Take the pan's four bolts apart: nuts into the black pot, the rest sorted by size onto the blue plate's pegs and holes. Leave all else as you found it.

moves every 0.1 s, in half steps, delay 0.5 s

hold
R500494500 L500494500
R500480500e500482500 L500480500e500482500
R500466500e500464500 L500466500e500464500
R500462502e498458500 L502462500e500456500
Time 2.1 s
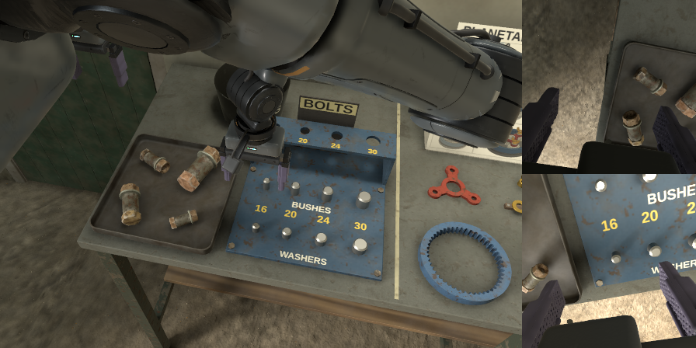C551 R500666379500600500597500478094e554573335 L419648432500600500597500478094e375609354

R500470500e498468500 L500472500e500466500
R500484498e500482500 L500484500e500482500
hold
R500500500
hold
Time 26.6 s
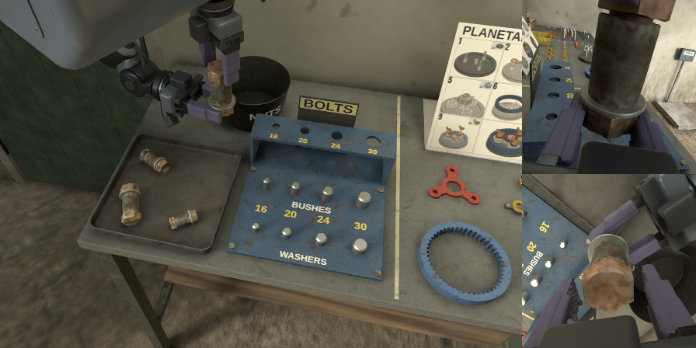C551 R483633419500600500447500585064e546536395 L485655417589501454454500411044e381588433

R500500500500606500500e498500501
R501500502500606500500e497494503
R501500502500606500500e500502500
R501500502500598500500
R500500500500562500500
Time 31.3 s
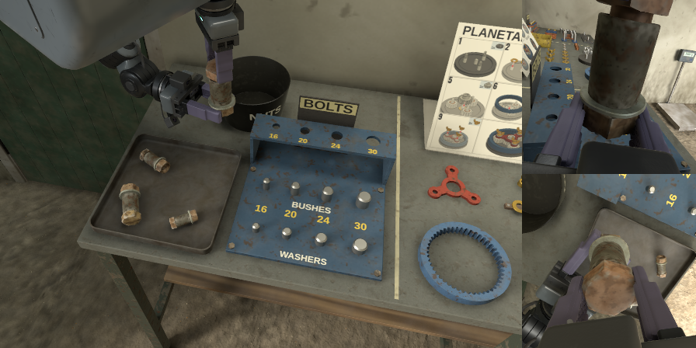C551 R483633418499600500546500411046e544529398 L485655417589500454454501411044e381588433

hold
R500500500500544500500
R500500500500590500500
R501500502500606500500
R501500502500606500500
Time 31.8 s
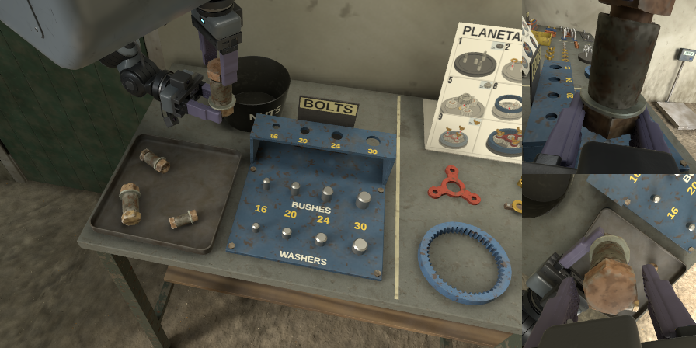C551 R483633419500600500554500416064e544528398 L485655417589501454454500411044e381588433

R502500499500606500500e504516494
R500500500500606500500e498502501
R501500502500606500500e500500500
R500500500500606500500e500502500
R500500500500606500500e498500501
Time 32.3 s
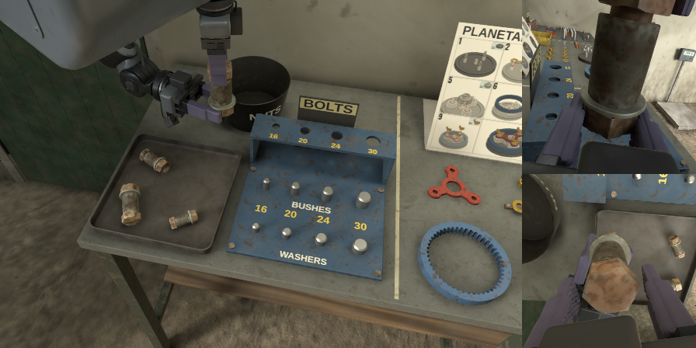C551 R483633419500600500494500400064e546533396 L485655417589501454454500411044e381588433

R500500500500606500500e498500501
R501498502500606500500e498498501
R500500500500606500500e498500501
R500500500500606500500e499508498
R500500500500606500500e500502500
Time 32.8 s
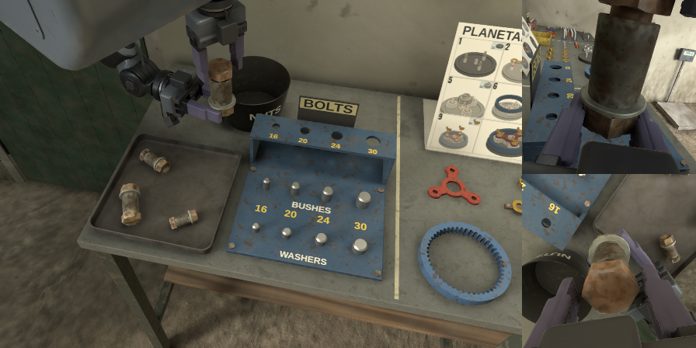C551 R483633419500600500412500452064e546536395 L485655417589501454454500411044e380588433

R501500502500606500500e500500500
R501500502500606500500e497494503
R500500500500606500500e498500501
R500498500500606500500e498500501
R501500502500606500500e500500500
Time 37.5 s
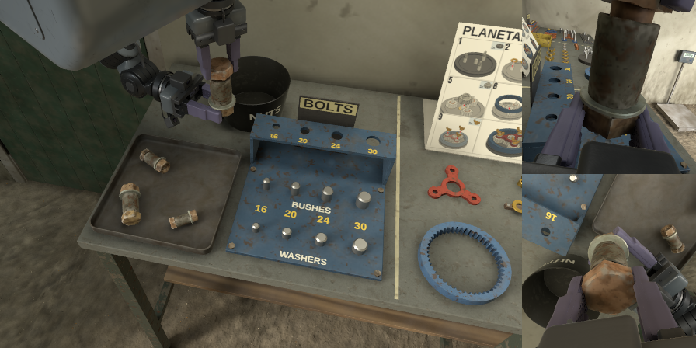C551 R483632418499600500415499447046e545527398 L485655417589500455455500411044e381588432

R503500501501394497500e496500501
R501500502500402500518e498502501
R501500502499438498500e498504501
R500500500501478497500
R500500500
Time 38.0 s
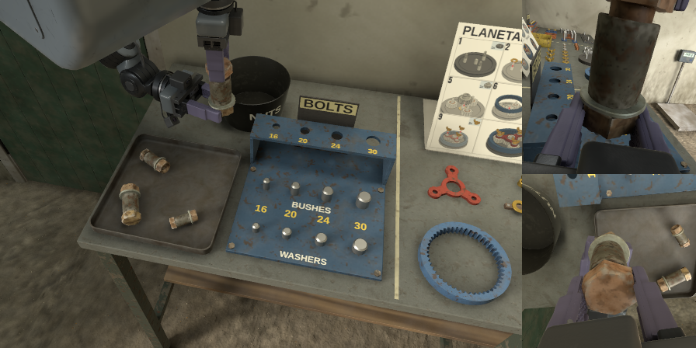C551 R483632419499600500500500400046e544527398 L485655417589500455455500411044e381588433

hold
hold
hold
R500500500500500500500
hold
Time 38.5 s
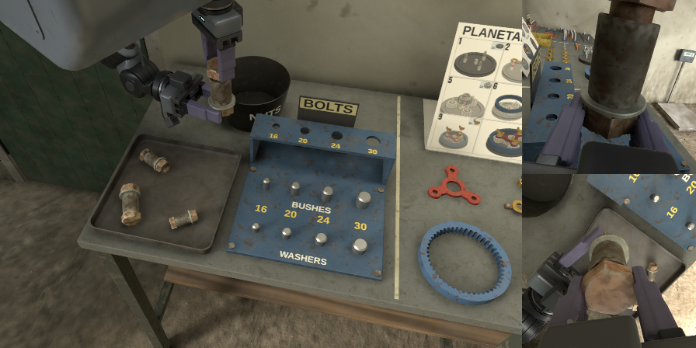C551 R483632418500600500554500416047e544528398 L485655417589500455455500411044e381588432

hold
R501500502500544500500
R501500502500590500500
R500500500500606500500
R500500500500606500500
R501500502500606500500e504516494
R501500502500606500500e501506497
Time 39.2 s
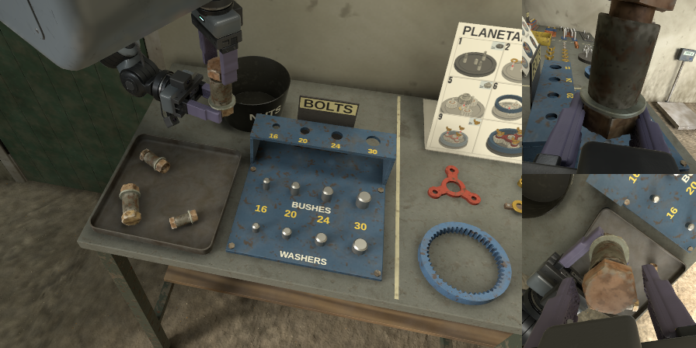C551 R483632419500600500554500416064e544528398 L485655417589501454454500411044e380588433

R500500500500606500500e499492503
R500500500500606500500
R500498500500606500500e498500501
R500500500500606500500e498498501
R501500502500606500500e497492503
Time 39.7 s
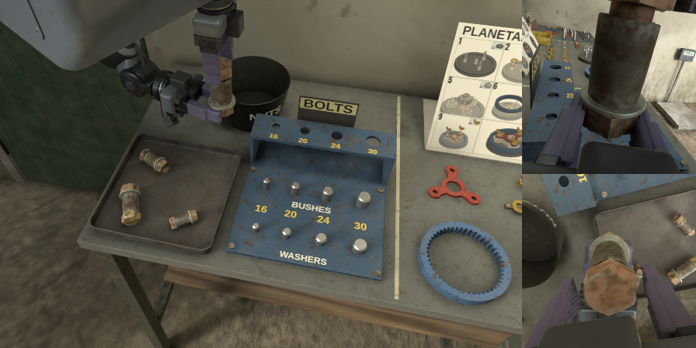C551 R483632419500600500464500407064e546535395 L485655417589501454454500411044e380588433

R501500502500606500500
R500498500499606498500e498502501
R500500500500606500500e498500501
R501500502500606500500e498498501
R500500500500606500500e500500500
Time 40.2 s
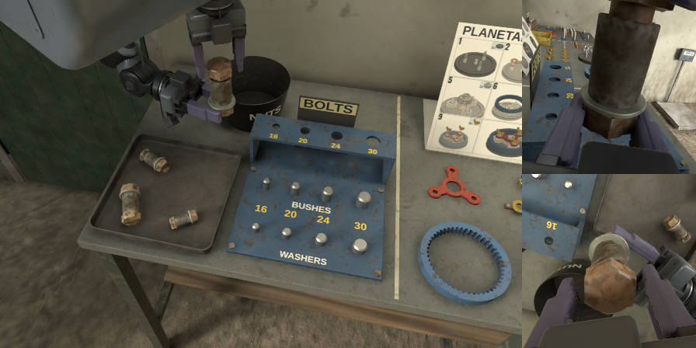C551 R483632419500600500402500480064e546535395 L485655417589501454454500411044e381588433

R501500502500606500500e499494503
R500500500500606500500e498500501
R500500500500606500500e498498501
R501500502500606500500e498500501
R501500502500606500500e499496503
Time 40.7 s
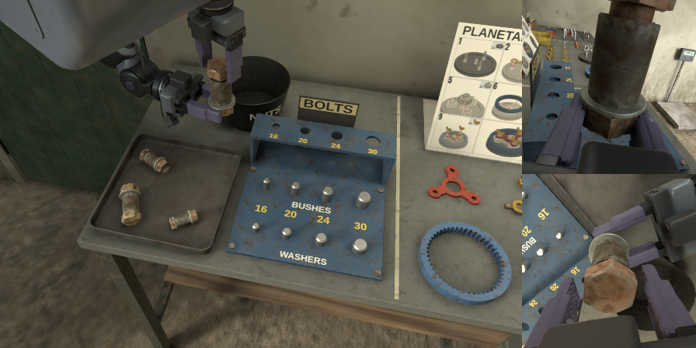C551 R483632419500600500431500572064e547535395 L485655417589501454454500411044e381588433

R500498500500606500500e498502501
R500498500500606500500e501508497
R501500502500606500500e500500500
R501502502500606500500
R500500500500598500500e503522492
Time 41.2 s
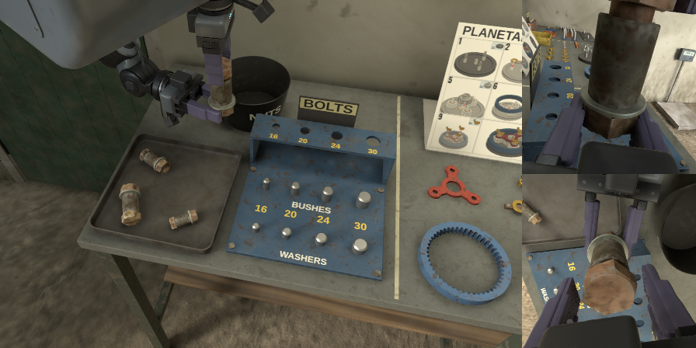C551 R483632419500600500524500597064e546535396 L485655417589501454454500411044e381588433

R502500499500562500500
hold
R500500500
R500500500500500500470
hold
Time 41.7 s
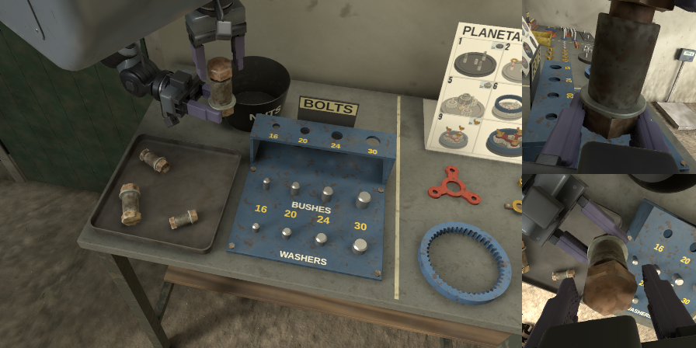C551 R483632419500600500595500532064e546536395 L485655417589501454454500411044e380588432

hold
hold
hold
hold
hold
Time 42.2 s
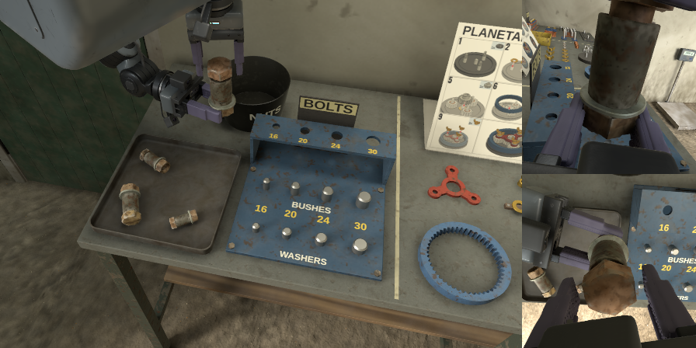C551 R483632418500600500600500504064e547538394 L485655417589501454454500411044e381588432

hold
R500498500500454500500
R500498500500410500500
R501498502500396500500e490462514
R501498502500394500500
R500498500500394500500
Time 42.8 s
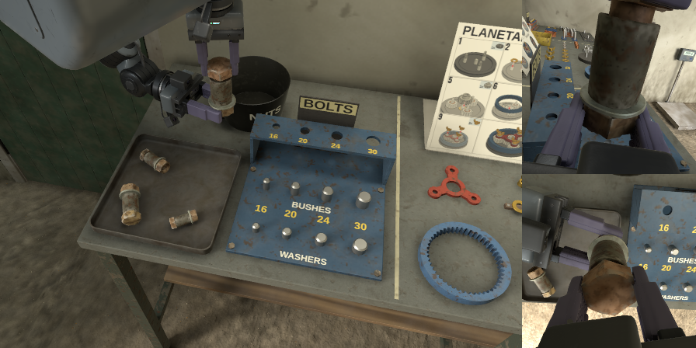C551 R483632419500600500600500505046e547538394 L485655417589501454454500411044e381588433

R500498500499394498500
R500498500499394498500e491484505
R501498502499394498500
R502500499499394498500e498500501
R500500500499394498500
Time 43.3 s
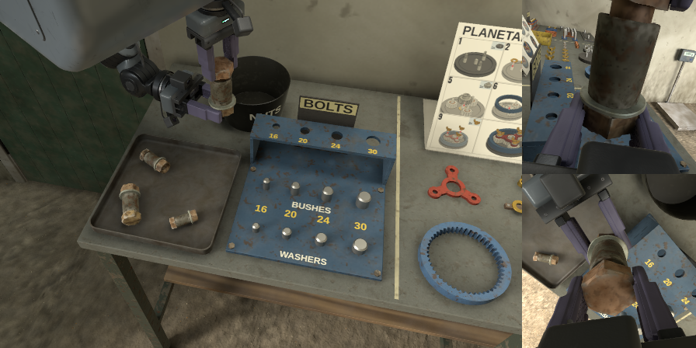C551 R483632419500600501564500577046e546532397 L485655417589501455455499411044e380588432

R502498499499392498500e500502500
R501498502499392498500e498502501
R503500501497394499500e500502500
R501500502499394498500e496498501
R500500500499394498500e496500501
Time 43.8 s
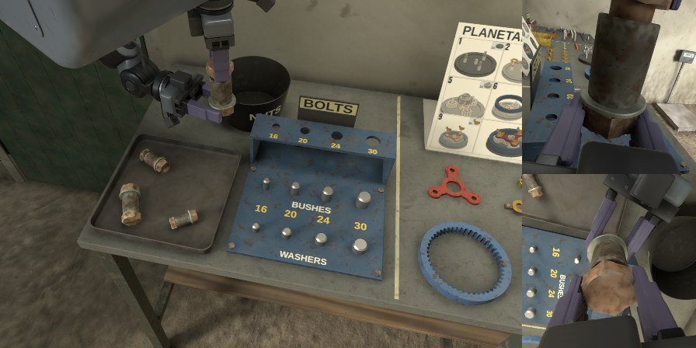C551 R483632419500600501469499595046e544527398 L485655417589500455455499411044e381588432

R502500499499394498500e491492505
R502500499499394498500e496500501
R503498501499394498500e494500502
R501500502499394498500e494500502
R501500502501394497500e494506502
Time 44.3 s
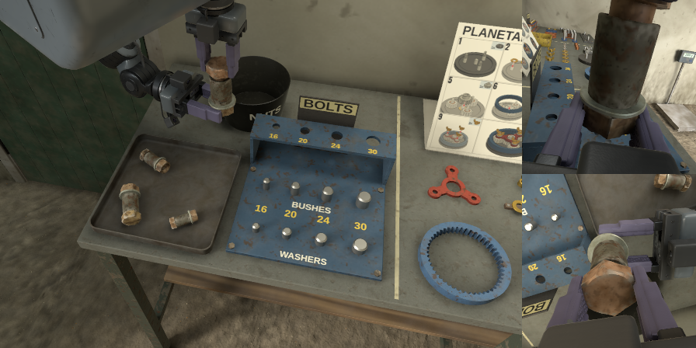C551 R483632419499600501403499524046e545527398 L485655417589500455455500411044e381588432

R500498500501392497500e494500502
R503500501501392497500e496500501
R503500501501394497500e491492505
R501500502501394497500e493494505
R501498502501394497500e494498502
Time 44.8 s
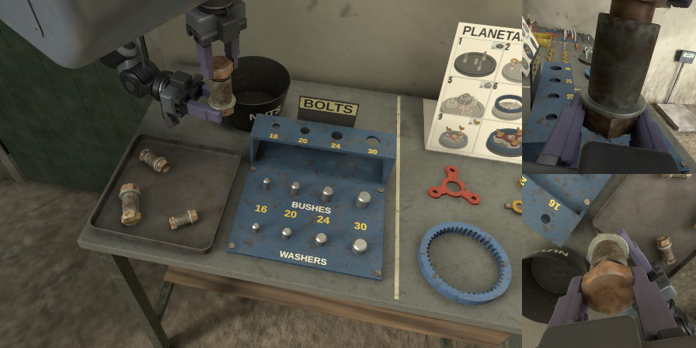C551 R483632419499600500427499431046e545527398 L485655417589500455455500411044e381588432

R501498502501402497518
R503500501499438498500
hold
hold
R500500500501500497500
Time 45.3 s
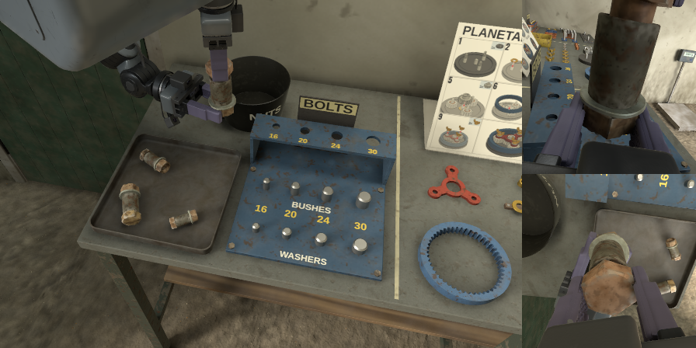C551 R483631418499600500520500402046e544527398 L485655417589500455455500411044e381588432

hold
hold
hold
R501500502500544500500
R501500502500590500500
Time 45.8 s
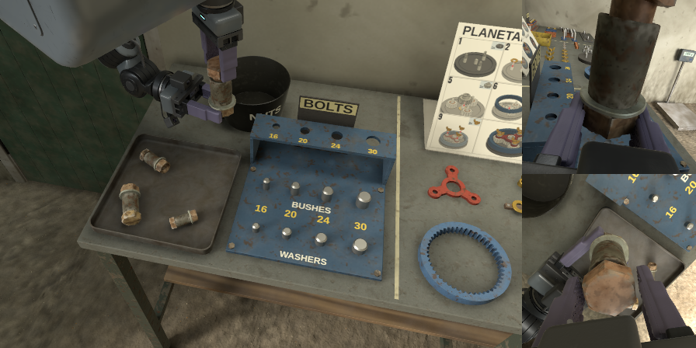C551 R483631419500600499554500416061e543525398 L485655417589501454454500411044e381588432

R500500500500606500500
R500500500500606500500
R501500502500606500500
R501500502500606500500e505514496
R501500502502606499500e502504499
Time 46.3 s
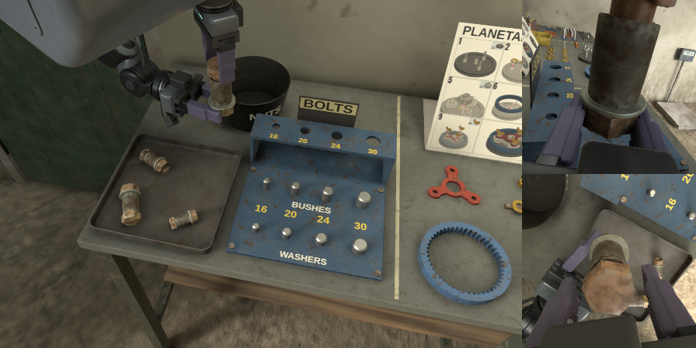C551 R483631419500600500534500406064e543526398 L485655417589501454454500411044e381588433

R500498500502606499500e502500499
R500498500500606500500e500500500
R502500499498606501500e499508498
R500500500500606500500e498500501
R501500502500606500500e498500501
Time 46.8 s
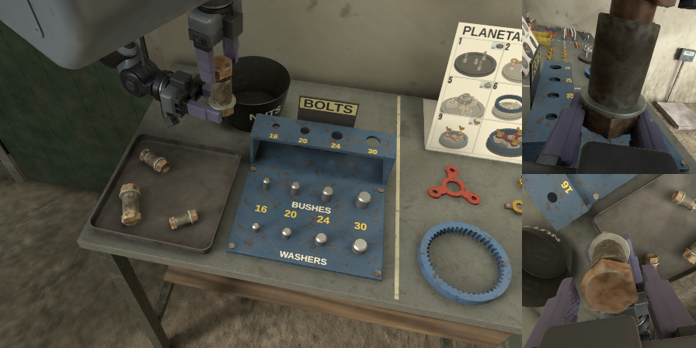C551 R483632419500600500438500421064e546534396 L485655417589501454454500411044e381588432

R501500502500606500500e499494503
R500500500500606500500e498500501
R500500500500606500500e498500501
R500500500500606500500
R501500502500606500500e498500501
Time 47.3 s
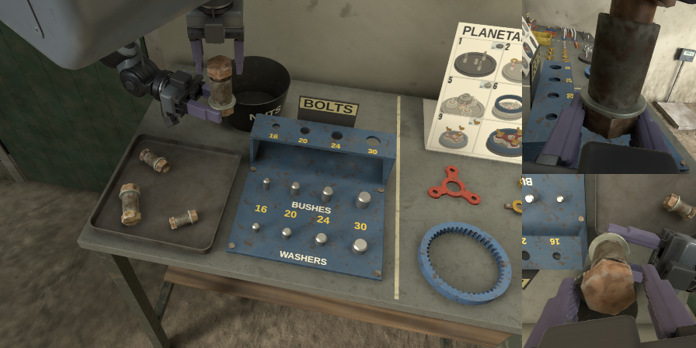C551 R483631419500600500401500510064e547534395 L485655417589501454454500411044e381588432

R501500502500606500500e500500500
R501498502500606500500e497492503
R500500500500606500500e498500501
R500500500500606500500e497492503
R500500500500606500500
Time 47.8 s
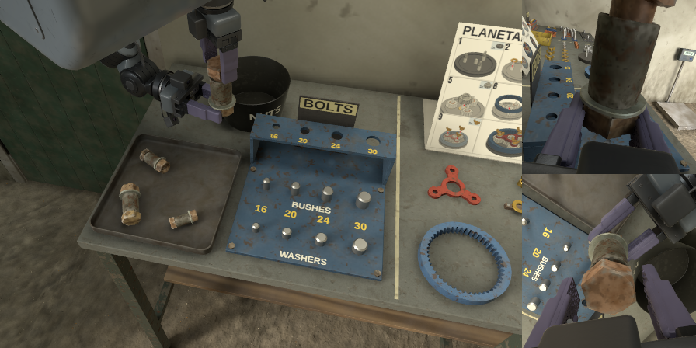C551 R483631418500600500456500590064e547535395 L485655417589501454454500411044e381588432

R501500502500606500500e500500500
R500500500500606500500e500500500
R501500502500606500500
R500500500500598500500e500502500
R500500500500560500500
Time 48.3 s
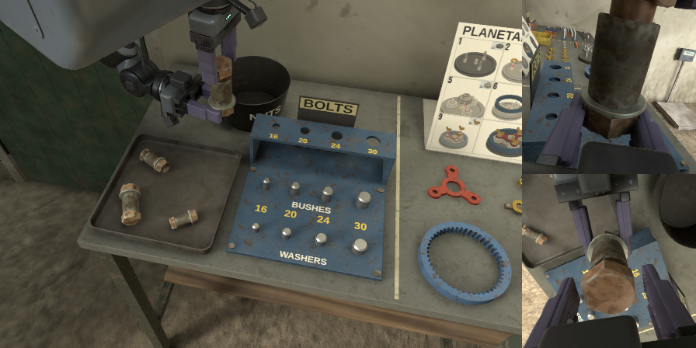C551 R483631419500600500552499585064e546534396 L485655417589501454454500411044e381588432

R501498502500522500500
hold
R500500500500500500470
hold
hold
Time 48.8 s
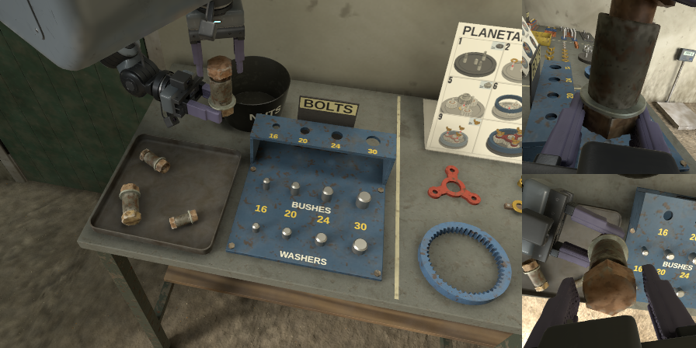C551 R483631419501600500600499509064e546535395 L485655417589501454454500411044e381588432

hold
hold
hold
hold
hold
R501500502500454500500e498480505
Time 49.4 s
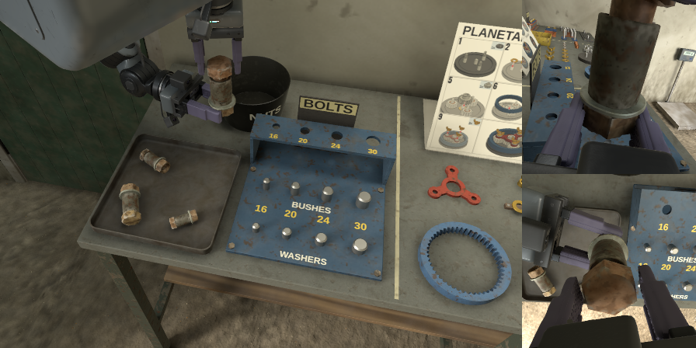C551 R483631418500600500600500504049e546535395 L485655417589501454454500411044e380588432

R501500502500408500500
R501498502500392500500e490460512
R500498500500392500500
R500498500500390500500e490476508
R500500500500390500500e493488505
R500500500500392500500e500502500
R500498500499392498500e500498500
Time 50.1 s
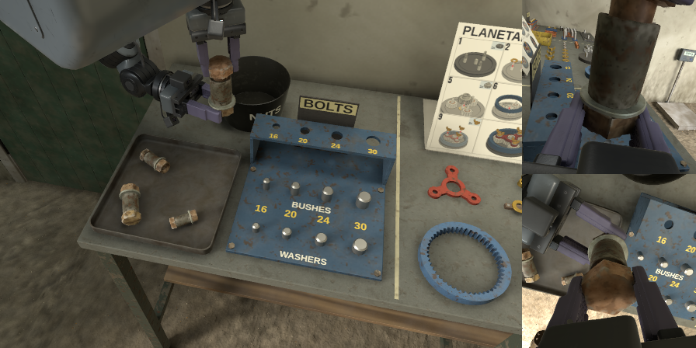C551 R483631419500600500593500538046e546532396 L485655417589501455455500411044e381588432

R500500500499392498500e498502501
R503500501497390499500e496500501
R502500499497390499500e500500500
R503500501499392498500e498498501
R500500500499392498500e498502501
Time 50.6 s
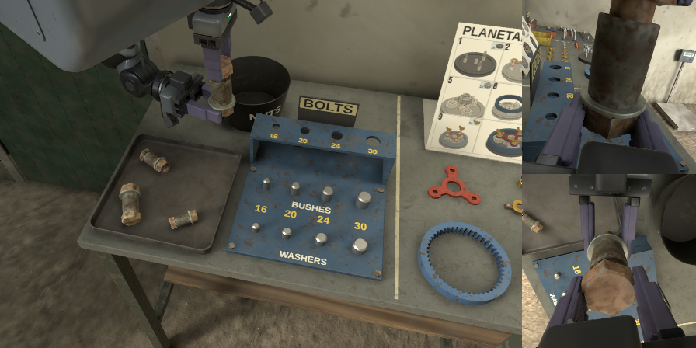C551 R483631419500600501515499599046e544526398 L485655417589500455455499411044e380588432

R500500500499392498500e496500501
R503500501499390498500e496502501
R503500501499390498500e498504501
R503500501499392498500e496502501
R500500500499392498500e494500502
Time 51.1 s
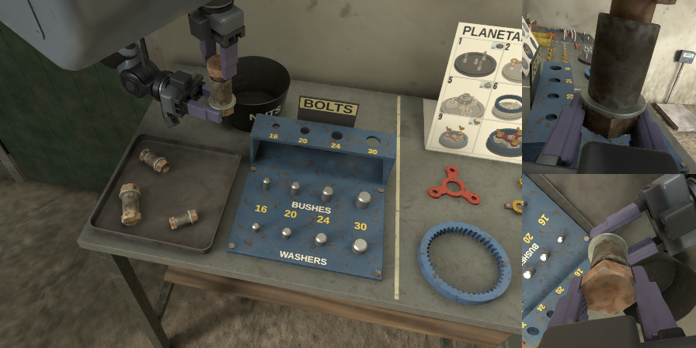C551 R483631419499600501423499564046e544526398 L485655417589500455455499411044e381588432

R501500502501390497500e489492506
R503500501501390497500e491494505
R501500502501392497500e494500502
R501498502501400497500e499510498
R501490502501436497500
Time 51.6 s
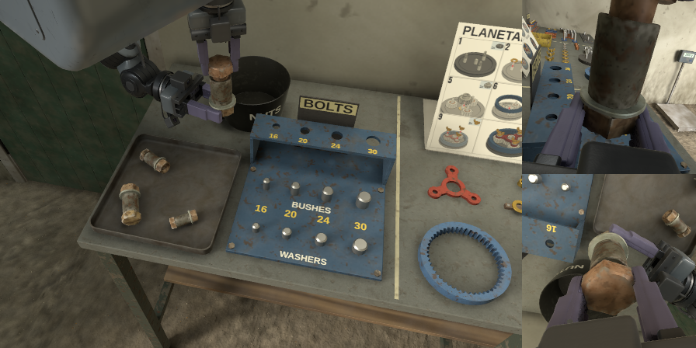C551 R483631418499600500406499467046e545527398 L485655417589500455455500411044e381588432

R502482499
R500482500
R501490502500500500500
R501490502
hold
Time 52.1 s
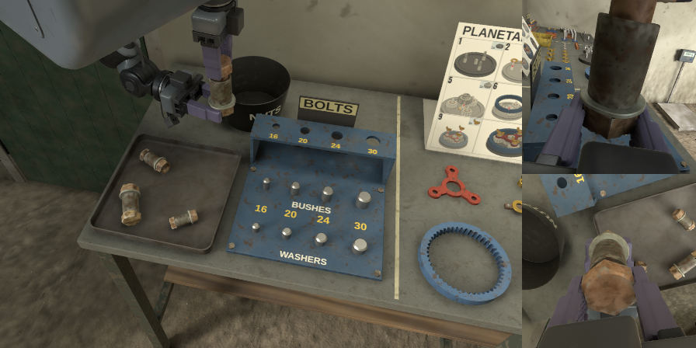C551 R483631419499600500477500403046e545527398 L485655417589500455455500411044e381588432

R500490500
R500466500
R500438500
R501420502
R503420501e509446496 Le498500501
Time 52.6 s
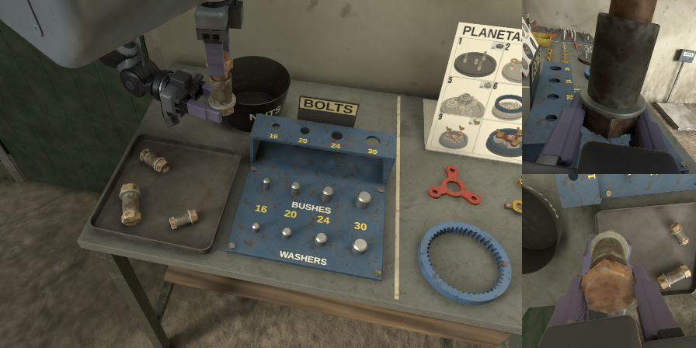C551 R483628419500600500488500401046e545525398 L485655417589500454454500411044e381588432

R520442501500506500500e517444489
R542470499500512500500e529460481
R571496497500520500500e552488468
R595514496500528500500e570506454
R611522494500536500500e579508443
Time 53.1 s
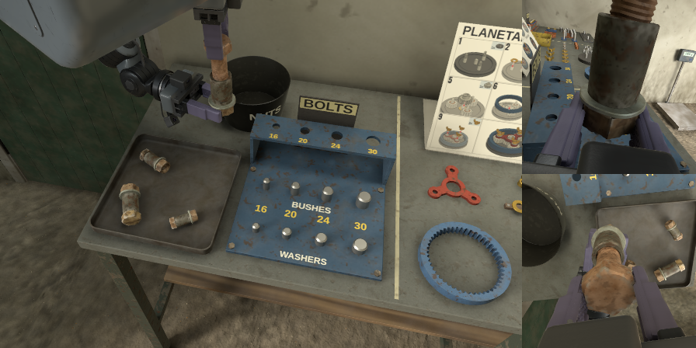C551 R483617418500600500488500401046e547518397 L485655417589500454454500411044e381588432

R615524493500542500500e575510439 Le504498500
R616522495499546498500e570506437
R616524495499548498500
R613526494500550500500e563528429
R613526494500552500500
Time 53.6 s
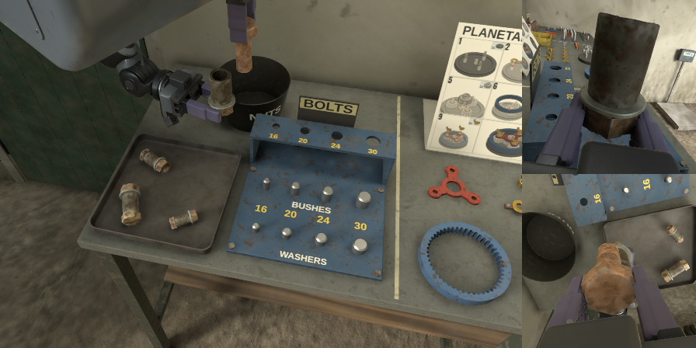C551 R498611418500600500473500404046e558511390 L485655417589500454454500411044e380588432

R613532494500552500500
R609542495500550500500
R601554496500546500500
R590566496499542498500
R571580497501536497500
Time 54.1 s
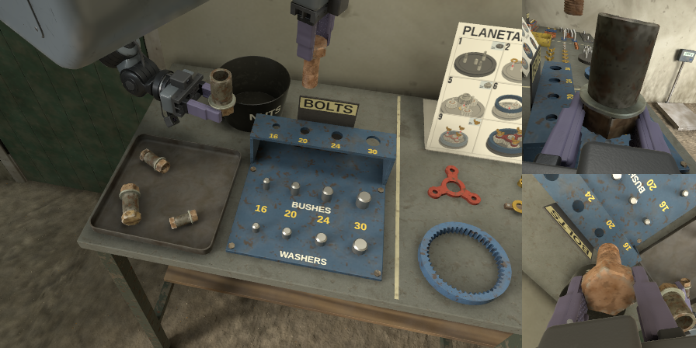C551 R529619416500600500434500424046e577516372 L485655417589500454454500411044e381588432

R549588499502530499500
R525580499500520500500
R510560503500510500500
R500530506
hold
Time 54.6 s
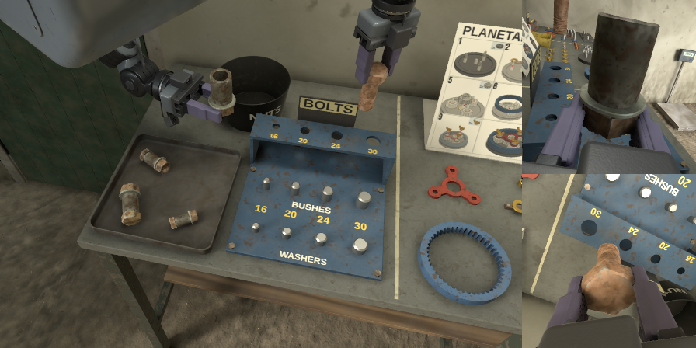C551 R558634415500600499408499462046e585525359 L485655417589500454454500411044e381588432

R501494502
R500494500
R500496500
R499502503
R499508503
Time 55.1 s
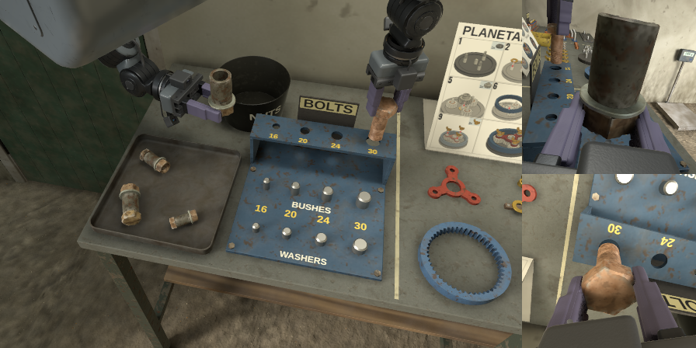C551 R565653414500600500403500478046e583538359 L485655417589500454454500411044e381588432

R498510501
R500510500
R503510501
R503508501
hold
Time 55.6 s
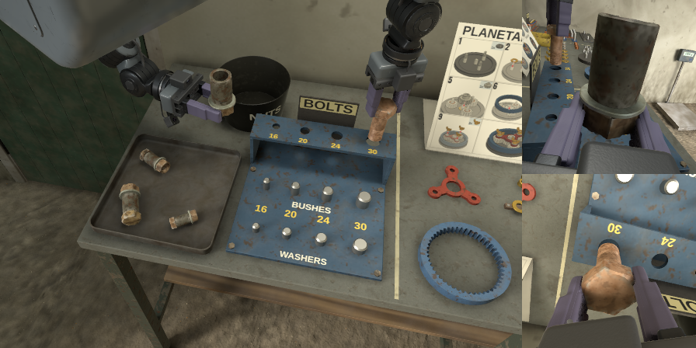C551 R565654414500600500403500477046e582538359 L485655417589500454454500411044e381588433

R501498502
R501496502
hold
R500500500
R503518501
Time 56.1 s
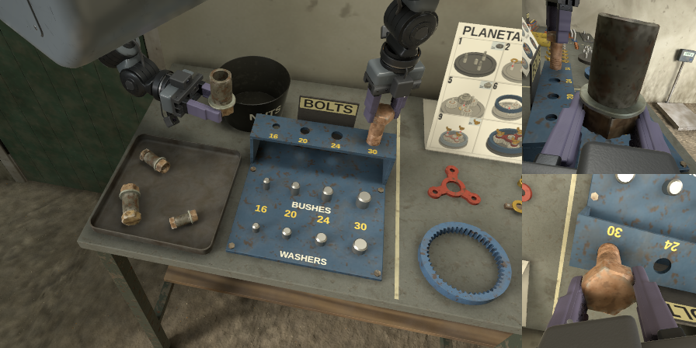C551 R565657414500600500403500477046e581540360 L485655417589500454454500411044e381588432

R501540502
R500554500
R500558500
R502548499
R501540502500500500512
R501522502
